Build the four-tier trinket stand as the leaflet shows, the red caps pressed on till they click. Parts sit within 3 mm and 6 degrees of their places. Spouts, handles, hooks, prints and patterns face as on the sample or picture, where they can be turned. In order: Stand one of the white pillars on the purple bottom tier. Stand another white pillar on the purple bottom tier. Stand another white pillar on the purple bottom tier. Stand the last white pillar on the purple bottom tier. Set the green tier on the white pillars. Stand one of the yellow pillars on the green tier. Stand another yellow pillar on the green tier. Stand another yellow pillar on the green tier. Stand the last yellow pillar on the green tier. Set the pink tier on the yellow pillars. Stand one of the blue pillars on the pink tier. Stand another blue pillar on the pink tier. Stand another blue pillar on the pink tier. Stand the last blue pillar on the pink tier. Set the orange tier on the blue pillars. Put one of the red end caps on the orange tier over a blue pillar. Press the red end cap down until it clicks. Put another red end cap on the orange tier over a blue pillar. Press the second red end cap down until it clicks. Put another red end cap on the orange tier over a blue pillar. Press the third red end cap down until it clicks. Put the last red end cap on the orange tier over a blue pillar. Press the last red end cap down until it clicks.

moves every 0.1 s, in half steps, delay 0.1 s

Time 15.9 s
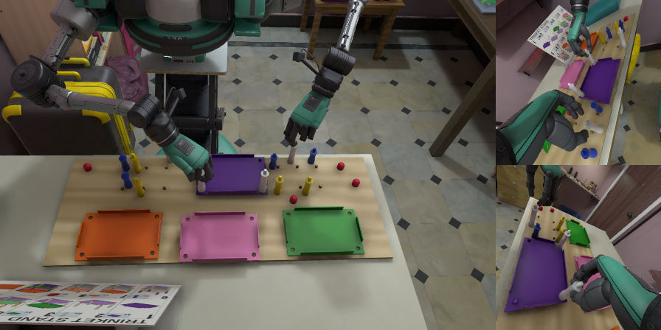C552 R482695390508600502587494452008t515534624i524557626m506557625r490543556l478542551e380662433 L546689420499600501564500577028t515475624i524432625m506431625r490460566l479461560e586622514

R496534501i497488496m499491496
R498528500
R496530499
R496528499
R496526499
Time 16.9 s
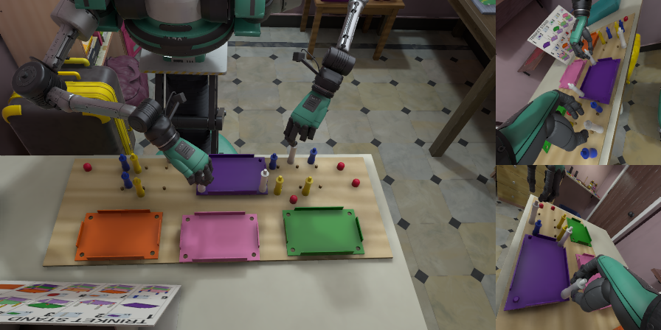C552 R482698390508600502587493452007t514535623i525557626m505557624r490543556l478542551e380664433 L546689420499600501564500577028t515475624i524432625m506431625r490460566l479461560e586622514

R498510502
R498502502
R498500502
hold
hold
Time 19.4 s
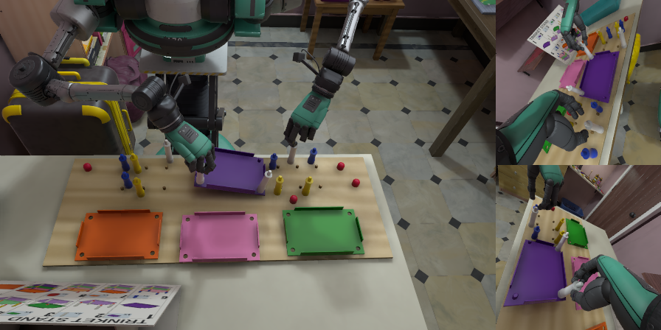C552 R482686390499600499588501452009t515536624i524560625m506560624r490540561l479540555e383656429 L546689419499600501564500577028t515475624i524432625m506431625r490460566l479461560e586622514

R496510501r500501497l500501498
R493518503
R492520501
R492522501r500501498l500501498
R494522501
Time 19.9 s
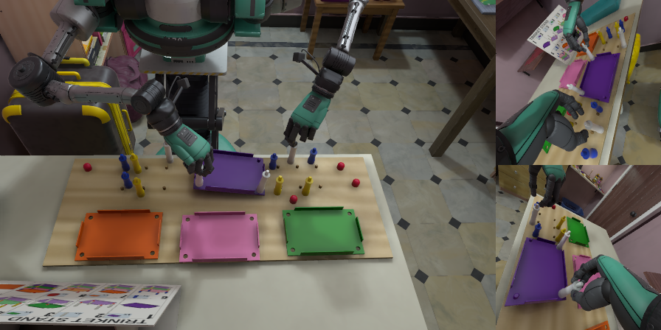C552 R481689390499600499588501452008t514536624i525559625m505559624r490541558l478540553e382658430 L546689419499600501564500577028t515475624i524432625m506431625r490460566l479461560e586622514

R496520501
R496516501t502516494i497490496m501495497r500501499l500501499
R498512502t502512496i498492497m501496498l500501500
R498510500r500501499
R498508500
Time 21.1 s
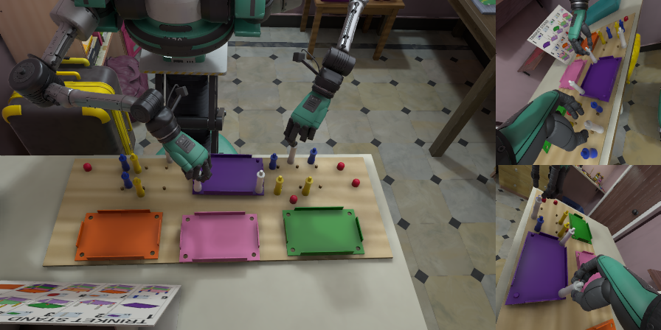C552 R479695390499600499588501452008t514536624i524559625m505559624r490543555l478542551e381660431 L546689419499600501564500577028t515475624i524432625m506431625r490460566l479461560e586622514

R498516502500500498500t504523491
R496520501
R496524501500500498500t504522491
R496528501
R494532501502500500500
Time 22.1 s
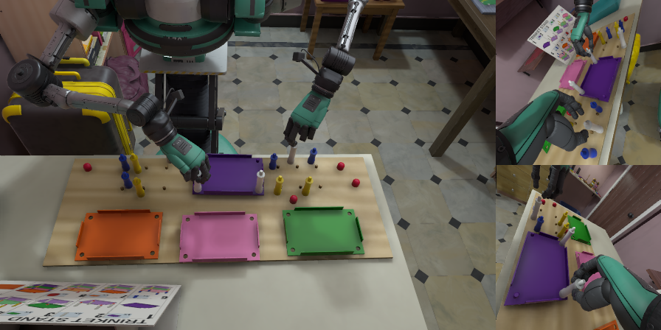C552 R479697391505600497588495452006t513538623i525559625m506559624r490543555l478542551e378662434 L546689420499600501564500577028t515475624i524432625m506431625r490460566l479461560e586622514

hold
hold
hold
R494528501504500499500t504520492i497488496m500491497 L501514496
R492526501503500494500t503514495i497491497m500494498 L499530496502500500500
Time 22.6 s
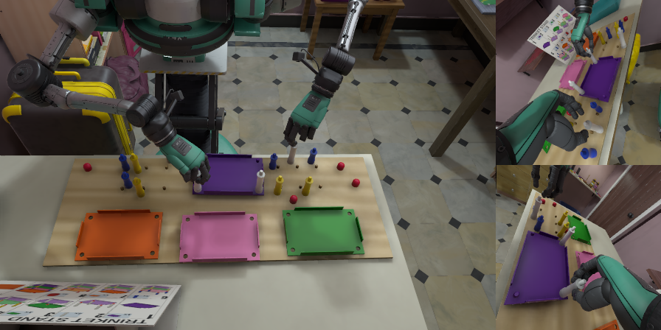C552 R478698390505600497588494452006t513538623i525559625m506559624r490543555l478542551e378663434 L546689420500600501564500577028t515475624i524432625m506431625r490460566l479461560e586622514

R494514501t501505498i499497499m500498499 L499544496
R496502501t500499500i500500499m500500499 L499550496t500498500i500502500m500503500
R498500500t500498500i500500499m500501500 L500548498t500496500i500504500m500505500
Rt500498500i500501500m500501500 L500538500t500496500i500504500
Rt500498500i499502500m500502500 L500522502t500496500i500504500m500505500
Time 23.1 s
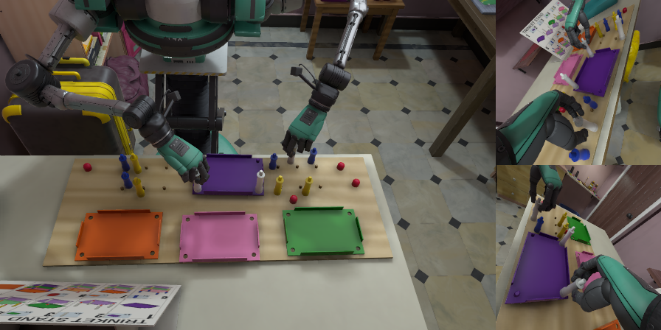C552 R478698390507600498588493452010t513536623i526562625m506561624r490543555l478542551e376663435 L546701419499600502564499577023t515472624i524434625m506435625r490460566l479461560e587623511

Rt500493500i500505500m500506500r500499502l500499501 Lt500496500i500504500m500505500
Rt501491501i499507500m500509501l501498504 Li500504500m500505500
Rt502492501i499506500r500499505l500499503 Lt500497500i500505500m500505500
Ri499502500m500502501l501498505 Lt500496500i500505500m500505500
R500496500t501498501r500499507l500500503 L500496500t500501500i500505500m500501500
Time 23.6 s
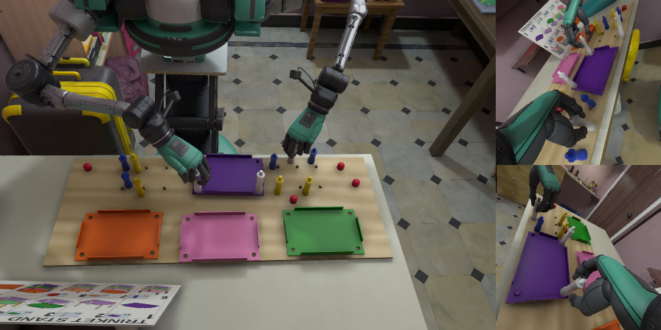C552 R478698391507600498588493452028t514527624i525569625m506570625r490541559l478541554e376663435 L546702419499600501564499577012t515468624i524440625m506442626r490460566l479461560e588624510

R500480500r500499505l500500503 L500480500t500497499i499501499m500502499
R500462500r500499504l500500502 L496460499500504500500t501490497i499503498m500504497r500500498l500500498
R500450502500498500500 L484436499500512500500t502483495i499505498m500507497r500500497
R497446506502494502500r500500501l501500501 L466422498500518500500t501487497i499505499m500505498l501500497
R487444516501494504500l501500501 L438424495500522502500t501488496i499506498r500500497
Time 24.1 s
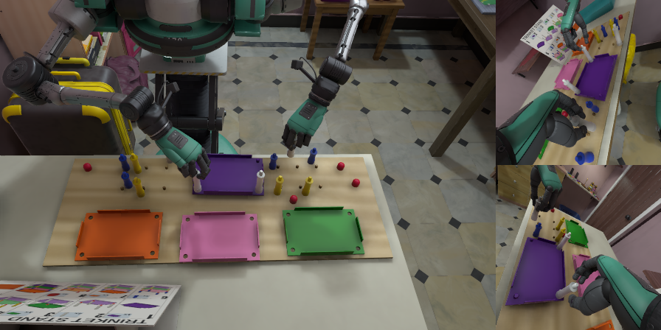C552 R478690391507600499588493453028t515526624i524569625m506569625r490540565l478540558e376660434 L543692419500600501568499573009t516466624i524442625m507443625r490460564l479461558e587623511

R474450532501492504500 L416440491500524502500t501487496m499507497r500500497l501499497
R458468553501492504500 L414470490500522500500t501486495i498507497m499508496
R447484567501490504500l500499501 L424500492500520500500t501485495i498508497r500500497l500500498
R441494575501490504500 L446536494500518500500l500500498
R441500575501490506500 L468562496500518500500r500500497l500500498
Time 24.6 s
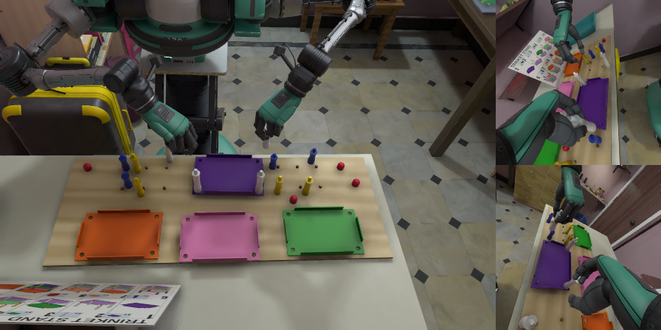C552 R467681403503600499592497460028t515526624i524569625m506569625r490540566l479539559e368655436 L524684417500600501582500558009t515466624i523442625m506443625r490460560l479460555e589629500

R449514568501490506500 L486562499500514500500l500499498
R460528554501492504500 L496544499500508502500
R478536532502494502500e469484525 L500524500r499499499l500499498
R489536514502496502500e480468510
R495522503e491474502
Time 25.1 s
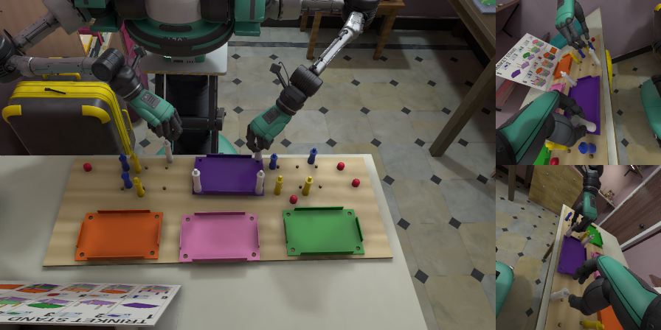C552 R457686417500600499594500467028t515526624i524569625m506569625r490540566l479539560e355654446 L521695417499600502586500551009t515466624i523442625m506443625r490459557l479459552e590633494

Lr500499499
R500502500
hold
Lt501482493i498509497m500509496r500498499
L500500498t502475490i498513495m499512494
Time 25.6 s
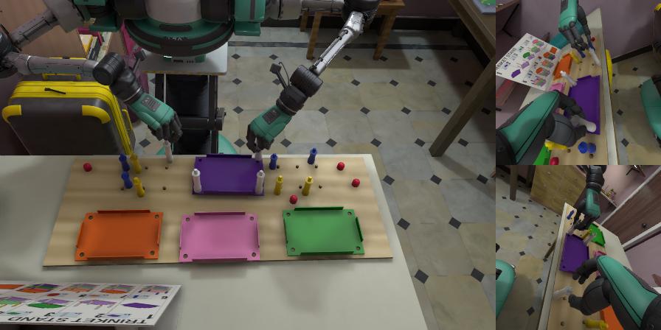C552 R457688417499600500594501467028t515526624i524569625m506569625r490540566l479539560e353650447 L521695417499600501586500551009t515466624i523442625m506443625r490458556l478459551e590633494

L500504498498500502500t502475489m499513494
L500508498t502474489i498514494m499514493l500499500
L502510500i497514495
L500510500
L500510500
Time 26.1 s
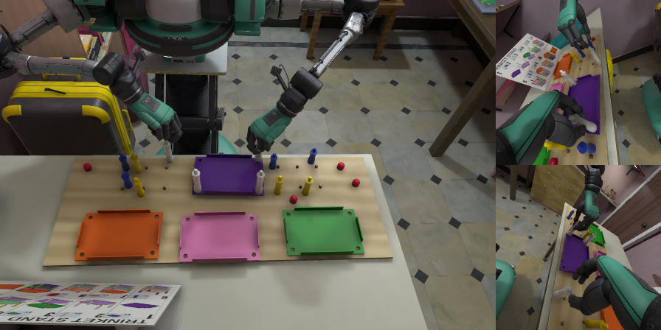C552 R457688417499600500594501467028t515526624i524569625m506569625r490540566l479539560e353650447 L521697416498600500586501551007t515465624i525442625m506443625r490457556l478458551e590633494

L500512500
L502514502
L502518502
L504520503
L504522503
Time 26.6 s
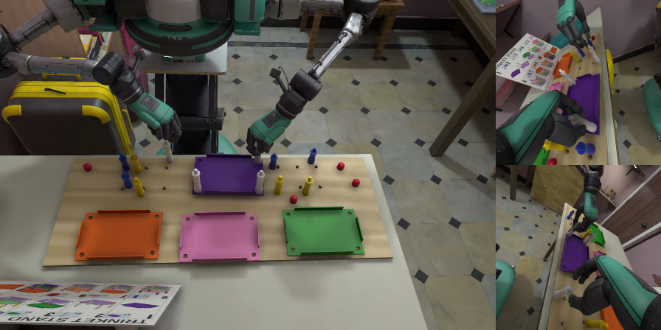C552 R457688417499600500594501467028t515526624i524569625m506569625r490540566l479539560e353650447 L521699416498600500586502551007t515464623i524442625m506443625r490457556l478458551e590634494

L504524503
L502526502
L504528503
L504532503
L500500498502500500500
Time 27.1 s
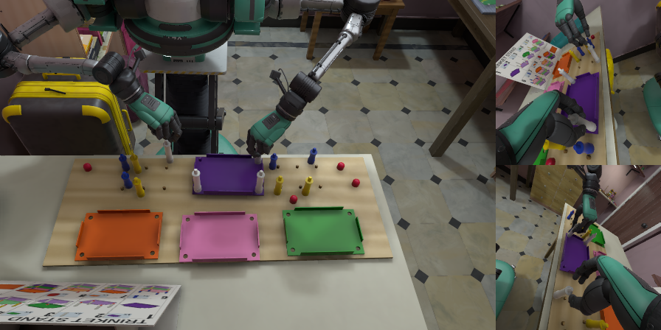C552 R456688418499600499594501467028t515526624i524569625m506569625r490540566l479539560e353650447 L521701416498600499586502551007t515464623i525442625m506444624r490457556l478458551e590634494

L500492500
hold
hold
hold
hold
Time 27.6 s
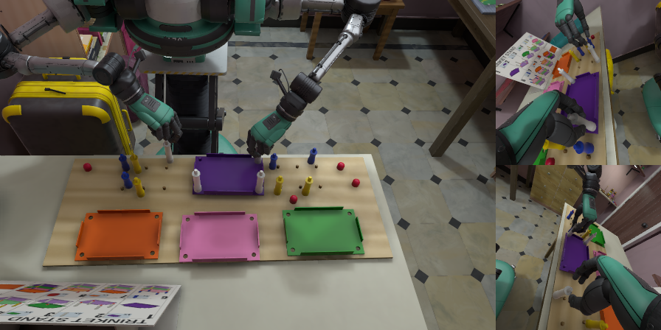C552 R457688417499600500594501467028t515526624i524569625m506569625r490540566l479539560e353651447 L521700416498600500586502551007t515464623i525441626m505444625r490457556l478458551e590634494

hold
L500500500500502498500
L500504502
L502508502500500500500
L502510502
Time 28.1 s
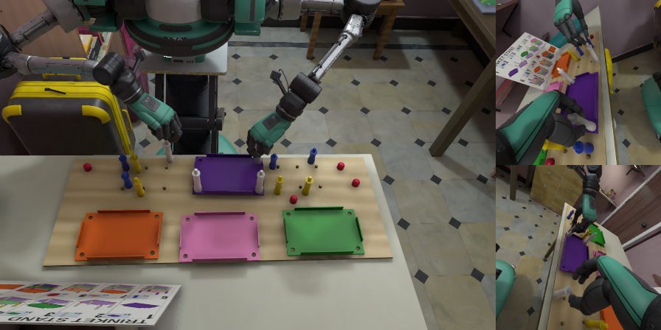C552 R457688417499600500594501467028t515526624i524569625m506569625r490540566l479539560e353650447 L521701416498600500586501550007t515464623i525441626m505445625r490457556l478458551e590634494

L502514502500500500500
L502518502500500500500
L504520503500500500500
L504524503
L504528503500500500500
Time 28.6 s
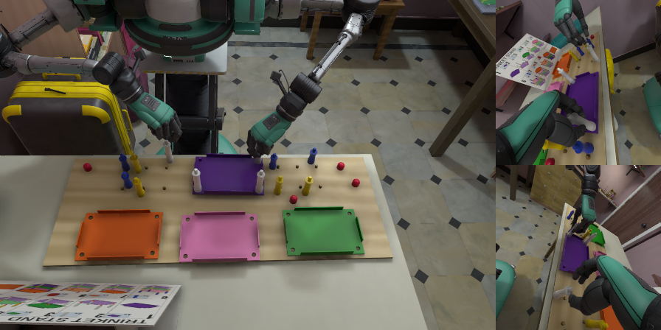C552 R456688417499600500594501467028t515526624i524569625m506569625r490540566l479539560e353650447 L521701416498600498586503550006t515464623i525441626m505445624r490457556l478458551e590633494

L504532503
L504530503
L504528503502500500500m500505498
L501524504500500502500
L501522504t508479492
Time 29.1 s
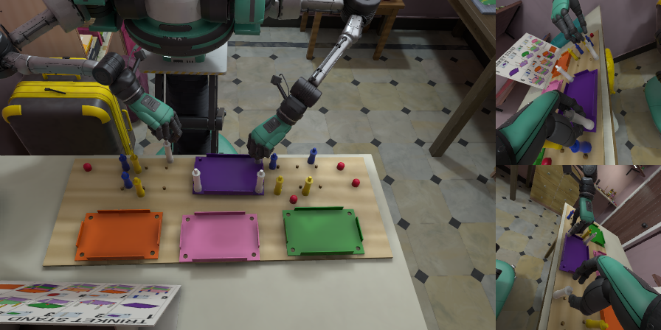C552 R457688417499600500594501467028t515526624i524569625m506569625r490540566l479539560e353651447 L521705416497600497586504551000t511461622i525440626m505452621r490457556l478458551e590634494

hold
L501518504
hold
hold
R500516498 L501506506t507482493i496515494
R500532498e493498505 L501498506t503491497i498507498m500502499
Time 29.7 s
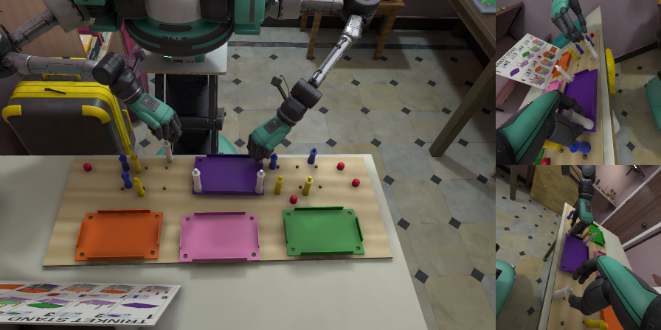C552 R457688417499600500594501467028t515526624i524569625m506569625r490540566l479539560e353650447 L521705416496600496586505551000t511461622i525440626m506451621r490457556l478458551e590634494

R498544500e495494505 L499498504t500501500i501500500m500499500
R500546500t500503500i499498500m500497500e497498504 Li501499500
R500546502t500505500i499496500m500495500e500506502 Lt500501500i500499500m500498500
R500538500t500505500i500496500e500508502 Lt500502499i499498499m500497500
R500522500t500505500i500496500m500495500e500504502 Lt500504500i499497500m500496501
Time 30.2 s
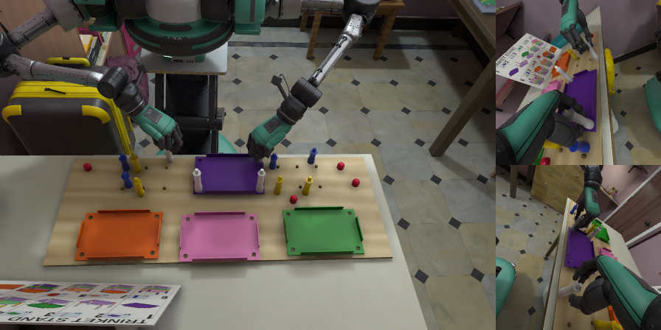C552 R456699417499600500594501467024t515528624i524567625m506566625r490540566l479539560e353651448 L521705417496600497586505551004t510463622i525438626m506450621r490457556l478458551e590633495

Rt500504500i500496500m500495500 Lt502512501i500492499m500486502r500502504l500502503
Rt500504500i500496500m500495500 Lt503511502i499492500m501483503r500501503l500501503
Rt500505500i500496500m500495500 L500496500t504509502i499495500m501486503r500502507l501502506
R500500500t500501500i500495500m500497500 L500476500i499499500m500492502r500501504l501501503
R500498500t500501499i500499500m500499499 L500456500m500497501r500500504l500500502
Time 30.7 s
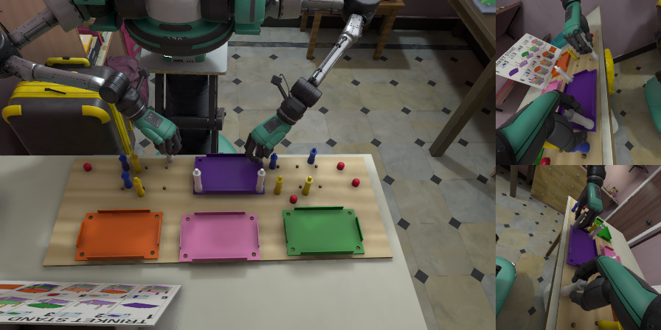C552 R456702417499600500594501467012t515533625i524561625m506560626r490540566l479539560e353651448 L521705417496600497586505551029t513475624i524429626m506433624r490458560l478459554e590633495

R500482500t501508497i499498499m500497498r500500499l500500499 L500442500502496498500r500500502l500500502
R502462500t502516495i499496498m500494497r500500497l501500497 L500436498502492498500r500500502
R512446500t502519494i499492497m500492497 L503434496503486496500r500500502
R531438500t501517494r500500497l501501497 L506436487503478496500t500496500i500503500m500502500r500501502l501501502
R560450495i498491497r500500497l501501497 L519456461505474495500t500494500i500506500m500505500
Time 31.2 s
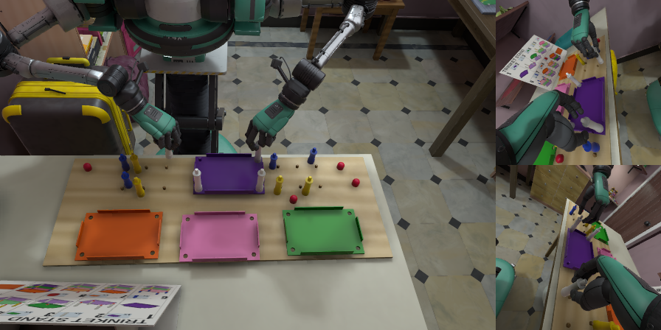C552 R457695417499600500594501467009t515536624i524561625m506559625r490540563l479539557e353649446 L522690416498600498583502555032t515477624i524430626m506430625r490459565l478460558e590630498

R585472493t501515495m499492496 L534480435505472495500
R589500492r500500497l500500498 L547502413507468495500t500498500i500501500m500501500
R574522493 L552516404507464493500t501493498i500503499m500503499r500500499l500500499
R543532498r500501497l500500498 L552522404507462493500t500499500i500502500m500501500r499500500l500499500
R514532501 L552520404507462493500t501495499i500504499m500503499r500500499l500500499
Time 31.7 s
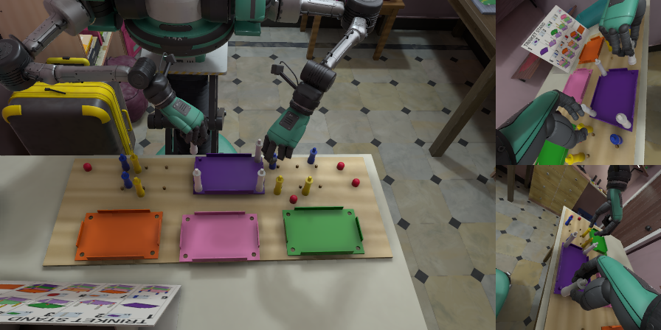C552 R477690415499600500594501467008t515536624i524561625m505558625r491540560l479540554e370649433 L532686399503600505564495576021t515470624i524435625m506435625r490460566l479461559e589637486

R502520500t501513496i499492498m500494498l500501498 L553520402507464495500t501493498i499505499m500504499r500500497l500500498
R500508500t500510497i499494498m501495498r499501498 L553522402507464495500t500502500i500499500m500500501r500500501l500500501e471530424
L555524402507462495500
Rr499501499l500501499 L555522400509462496500t499506502m500498501r500500502
Rr500502499 L555522400509464496500
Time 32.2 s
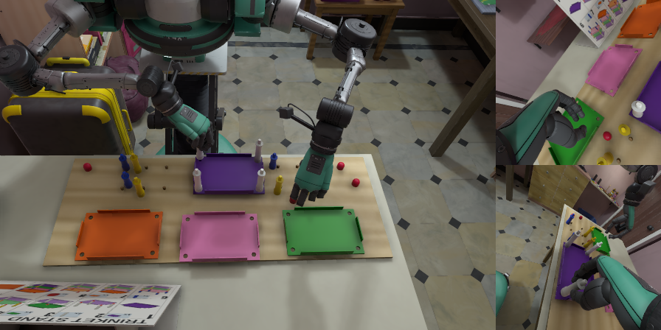C552 R479695415499600500594501467009t515535624i524560625m506558625r490542557l479541551e372652433 L546691373504599514534485593016t515468623i523437625m506437625r490460566l479461559e582647466

R498500502 L554524404509464496500
L551536412509464498500
L543546423507468497500
L528550450505476497500
Rt501512496i499494498 L515546476503484496500
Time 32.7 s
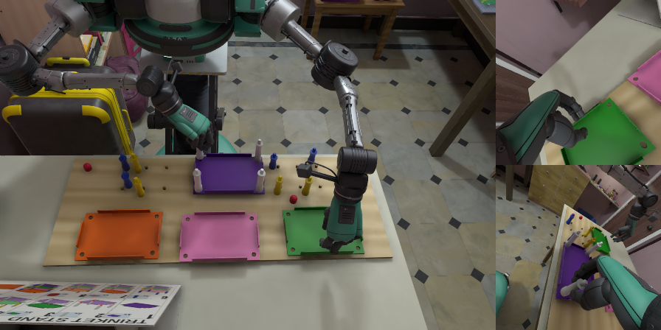C552 R479695415499600500594501467009t515535624i524560625m507559625r490543556l478541551e372652433 L559700348499597524503476597019t515470625i524436625m506436625r490460566l478461560e565651444

Ri499493498m499494497 L505528493500492498500
Rt501513496 L502510500
hold
hold
Rt501515495i498492497m500493497
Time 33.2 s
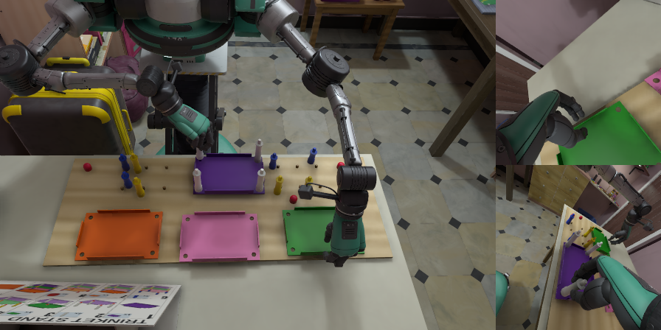C552 R479695416499600500594501467009t515536624i524560625m506558625r490543556l478541551e372652433 L561706346498597526495474596019t515470625i524436625m506436625r490460566l478461560e561652441

R498502500503500496500t502520492i498489496m500490496
R496504497503500492500t502521492
R496506497t501519493m500491496
R498508500
R500510502
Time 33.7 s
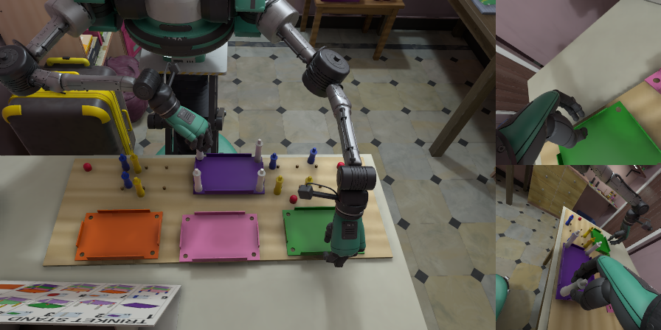C552 R478696415502600501594498467008t515536624i525560625m506558625r490543556l478541551e371653434 L561706346498597526495474597019t515470625i524436625m506436625r490460566l478461560e561652441

R500510502 L500500500
R500510500
R500512500t502520492m499490495
R500516502t502523491i497488496m499489495
R498518502t503525489i497487495m499487494
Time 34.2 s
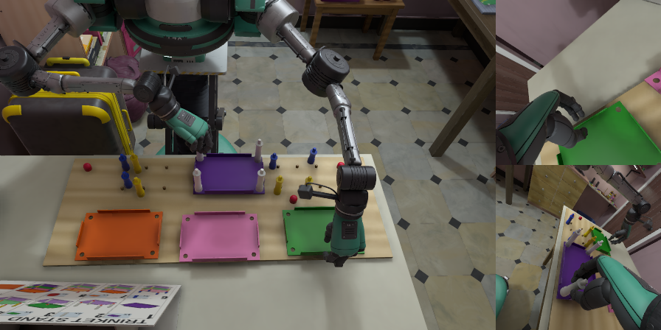C552 R478698415503600501594498467008t515536624i525560625m507558625r490543556l478541551e371654434 L561706346498597525495474597019t515470625i524436625m506436625r490460566l478461560e561652441

R498520502t503526489i497486495
R498522502502500500500
R498524502
R498524502
R498526502
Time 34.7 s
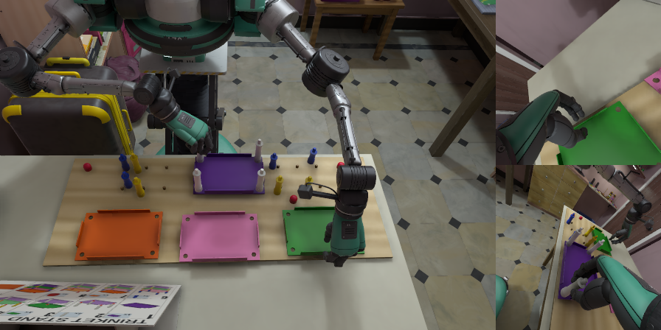C552 R479700415504600501594497467007t515537624i525560625m506558625r490543556l478541551e370655435 L561706346498597525495474597019t515470625i524436625m506436625r490460566l478461560e561652441

R496530501
R496534501
R498534502
R498532502
hold
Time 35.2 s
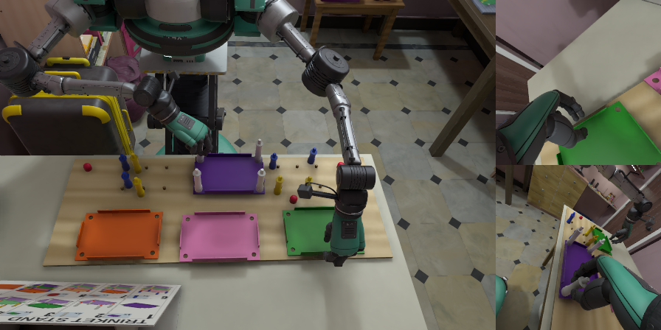C552 R478701415504600500594496467007t515537624i525560625m506557625r490543556l478541551e370655435 L561706346498597525495474597019t515470625i524436625m506436625r490460566l478461560e561652441

hold
R500528502
hold
hold
R498526502502500500500 L505506497
R498524502t502520492i497490496m499492496 L505510495498498500500
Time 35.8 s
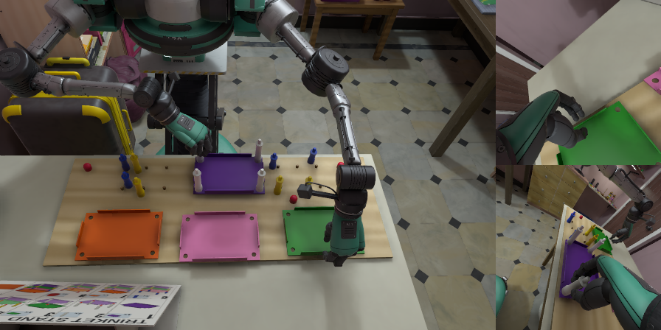C552 R478702415504600500594496467006t515537624i525560625m506556624r490543556l478541551e370656435 L561706346498597525495475597019t515470625i524436625m506436625r490460566l478461560e561652441

R498512502t501507498i499497499m500497499 L505516495
R498500502t500499500i500501500m500501500 L505520497
R500496500t501498500m501502500 L502526498
Rt501498500i500501500m500502500 L500524500
Rt500498500i500501500m500503500 L498514500
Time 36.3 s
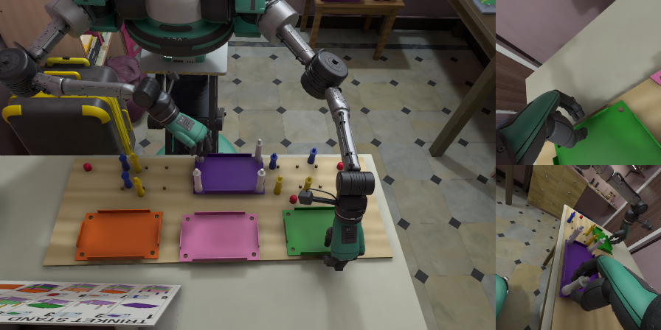C552 R478702415504600501594497467010t515535624i526562626m506557624r490543556l478541551e369656436 L562711345498597525494475597019t515470625i524436625m506436625r490460566l478461560e561654441

Rt500494500i500505499m500507500r500499501l500499501 L498504500
Rt500491500i499508499m500511500r500499502l501497503
Ri498506500m500508501r500498506l500499504 Lt500496500i500502500m500503500
Ri498502501r500499504l500499503 Lt500493500i500504500m500505500
Ri499499501r500499507l500500505 Li500504500m500505500
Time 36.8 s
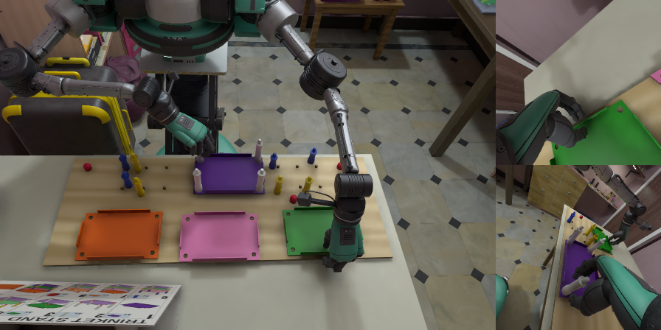C552 R478701415504600501594497467028t515526624i525570625m506568625r490541560l478540554e369655435 L562712345498597525494475597016t515469625i524437625m506438625r490460566l478461560e560654440

R500500502r500499505 Lt500494500i500504500m500505500
Rl501500504 Lt500495500i500504500m500505500
Lt500495500i500504500m500505500
Rr500500501 Lt500494500i500505500m500505500
Lt500498499i500505500m500501499
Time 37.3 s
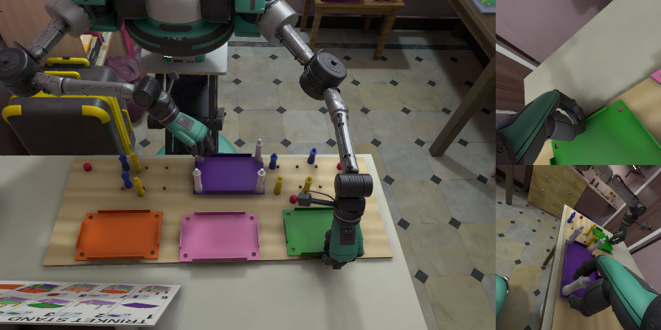C552 R478701415504600501594497467028t515525624i524569626m506569625r490540566l479539559e369655436 L562712345498597525494475597002t515461625i524444625m506445626r490460566l478461560e560654440

Lt500499499i500505500m500500499
Lt501492497i499502499m500505498l500500499
Lt502481493i498505497m499509496r500500497l500500498
Lt503472488i497509495m499512494l501500497
L500496500t503472487i498511495m499513493r500500497
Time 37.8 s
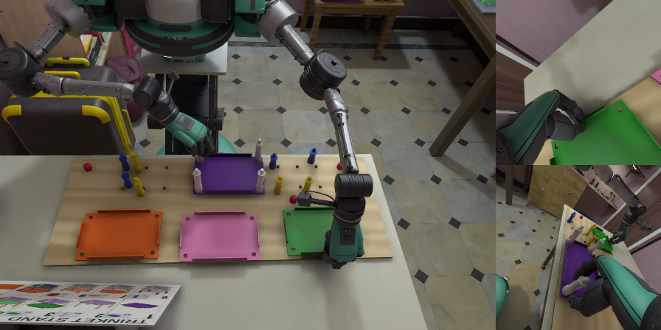C552 R478702415504600501594497467028t515525624i524569626m506569625r490540566l479539559e369656436 L562712345498597525494475597000t515460625i523446625m506446625r490460565l478461559e560654440

L500480500t503473488r500500497l501499497
R500496500 L500460500r500500497
R500478500 L500434502r500500497l500500498
R500458502 L495416505502502500500m496513493r500500497l500500498e512464500
R500444502500506500500 L483410513
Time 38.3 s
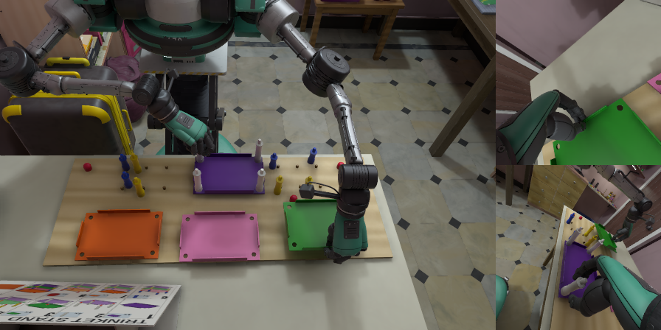C552 R478699415504600501594497467028t515525624i524569626m506569625r490540566l479539559e369655435 L562702345498597524494475597000t516459624i524447625m509446625r490460560l479460555e561652441

R498440500500512500500 L467414522r500499497l500499498
R491438492500516500500 L451428536502500500500
R479442484500522502500 L437444545
R453460467500528502500 L427462552504500501500r500499499l500499498
R432480451500532502500 L421474554
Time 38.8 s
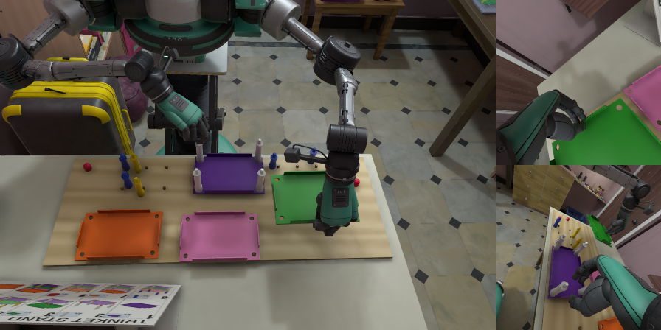C552 R475683413504600500588497453028t515525624i524569626m506569625r490540566l479539559e368648434 L550683353498597525495475597000t515459624i524446625m506446625r490459557l478459552e568646445

R418496440499534504500e451482534 L416482556e517498517
R414502437499534504500 L416486556r499499499e512496512
R412504437499536504500 L418488556504500501500
R414508437502536502500 L420488556
R423520443502534502500 L418488558
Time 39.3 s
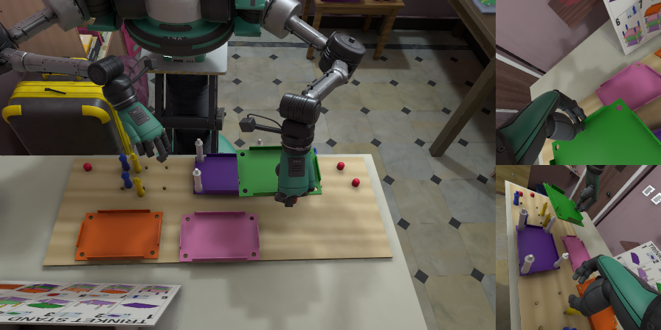C552 R452683397501600499569499428028t515525624i524569626m506569625r490540566l479539559e356644443 L529679369499596527495473596000t515459624i524446625m506446625r490458556l478458551e572646449

R436532451499530504500 L416488558504502501500
R459540470499522504500 L416490556
R482540487500516502500 L421492554
R496526497 L428506550e486502485
L439520542504500503500
